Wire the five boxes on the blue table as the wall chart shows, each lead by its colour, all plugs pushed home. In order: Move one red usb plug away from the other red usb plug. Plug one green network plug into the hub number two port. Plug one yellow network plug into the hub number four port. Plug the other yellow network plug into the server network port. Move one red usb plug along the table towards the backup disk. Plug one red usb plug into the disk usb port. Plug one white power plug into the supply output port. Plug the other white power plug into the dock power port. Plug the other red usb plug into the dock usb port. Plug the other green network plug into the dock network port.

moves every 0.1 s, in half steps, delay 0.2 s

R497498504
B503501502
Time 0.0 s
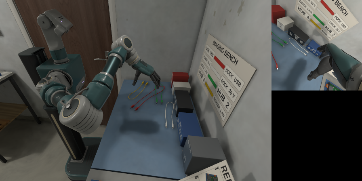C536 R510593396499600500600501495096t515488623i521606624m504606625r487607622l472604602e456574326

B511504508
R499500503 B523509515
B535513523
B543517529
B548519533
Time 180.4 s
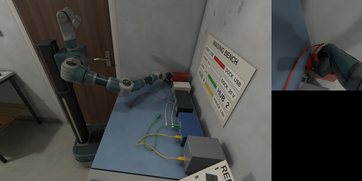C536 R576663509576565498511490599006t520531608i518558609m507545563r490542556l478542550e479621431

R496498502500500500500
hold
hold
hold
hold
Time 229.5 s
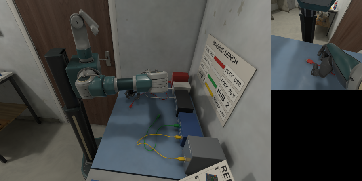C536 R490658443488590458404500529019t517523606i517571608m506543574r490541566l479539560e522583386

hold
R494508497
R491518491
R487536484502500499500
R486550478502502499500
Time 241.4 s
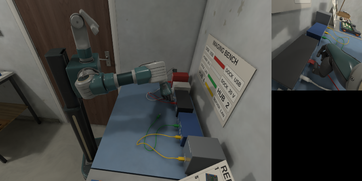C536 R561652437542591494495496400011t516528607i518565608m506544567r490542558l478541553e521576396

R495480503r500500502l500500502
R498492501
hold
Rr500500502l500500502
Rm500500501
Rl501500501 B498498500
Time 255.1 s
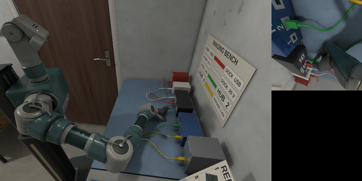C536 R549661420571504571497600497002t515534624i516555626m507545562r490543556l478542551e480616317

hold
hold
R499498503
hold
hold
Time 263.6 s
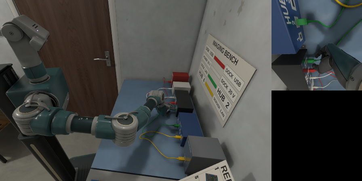C536 R555661420570542558469591471013t514528624i515567626m507543570r490541561l478540556e486601333

R494496506460502506500t501500500
R495496507460500506500r500501501
R497496506462500505500r500501501
R498494505465500503500r500501501
R497498504479500503500l500500501
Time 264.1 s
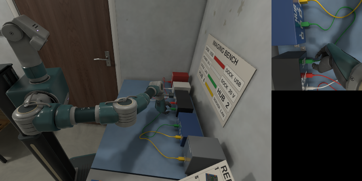C536 R554661420567563540465574443011t515528624i515566626m507543574r490540565l479539559e486595350

R496498502491500500500r500500501
hold
hold
hold
R499500503t500505500i500494500
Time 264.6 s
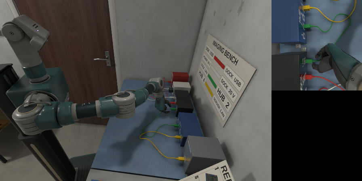C536 R554661421566568532464566433011t515528624i515566626m507543574r490540566l479539560e484595360

R502502504
Rt500505500i501493500
R499500503t500505500i501493500
Rt500504500i501493500
Rt500505500i501493500
Rt500505500i501494499
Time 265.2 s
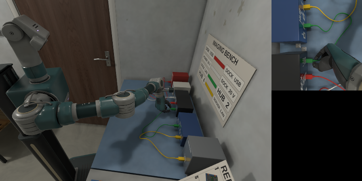C536 R554661421566568532464566434003t515533624i516559626m507543574r490540566l479539560e484595361

Rt500504499i501493498
R500500500t502514495i503484494m500500498r500501498l500501498
R504500500t502522491i504475489m500500497r500500497l501500497
R506498499t503525490i505473488m500500497r500500497l501500497
R508498498m500500497r500500497l501501497e498516508
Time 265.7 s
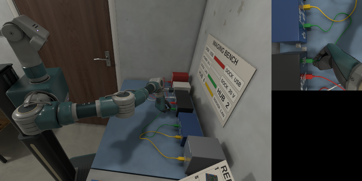C536 R554661421566568532464566434000t515537625i516554626m507543574r490540566l479539560e484595361

R508498498m500500497r500500497l501501497e498518508
R510498497m500500497r500500497e499518510
R512496498m500500497r500500497l500500498e497512511
R514496497e497514511
R516496496m500500497r500501497l500500498
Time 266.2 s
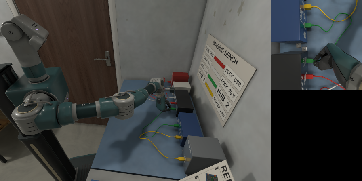C536 R555661421566568532464565433000t512539624i516553626m507543568r490540561l479540555e483598362

R516496496
R516496496
R516494496t507522491m500501498r499501499l500501499
R516494496
R520494496
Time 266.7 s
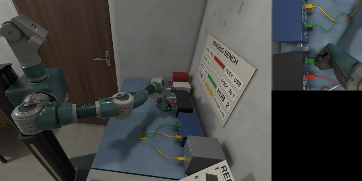C536 R557661421565569532464565433000t510540624i516554626m507544565r490541557l479540552e483599363

R522494495m500501499r500501499l500501499
R524494494
hold
hold
R522496495
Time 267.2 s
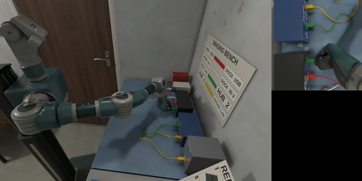C536 R557661421565569532463565433000t509542623i516556627m507545563r490542556l478542551e482599364

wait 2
R507494496t508515494i505474489m500499501l500500501
R495490498t507499499i502492496m500499505r500499504l501499503
R493490499t506481501i500514499m500498510r500498508l501498507
Rt505476502i499521499m500500507l500498505
R494486497t505474502i499523499m500500503
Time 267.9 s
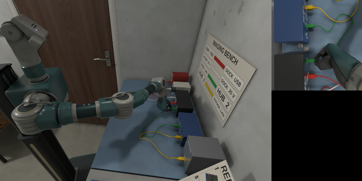C536 R557660421565569532463565434000t510542623i516556627m507545563r490542556l478542551e483599363

R486482496t501486500i499512499m499500502r500500502l500500502
R470460491t500496500i500503500m499500503r500500502
R455434488t499501500i500499500m500500503r500500502
R438412491l501500501
R427402499i500499500
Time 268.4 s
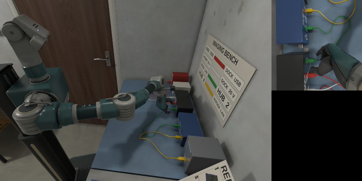C536 R556658420566568531464566434031t516515624i515578625m506544572r490540564l478539558e484596358

R420400507
R420400512
R422404511
R426410511
R443434508
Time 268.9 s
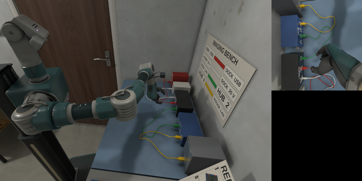C536 R537633419566568532465566434029t515516624i515577625m506544574r490540566l479539559e486583348

R463460507
R484484504
R495492503
hold
R496498502
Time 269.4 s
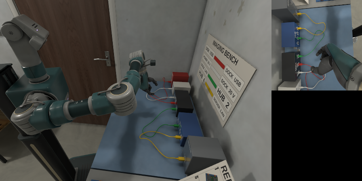C536 R526619421566568532464566434029t515516624i515577625m506544574r490540566l479539559e485575347

hold
hold
hold
hold
hold
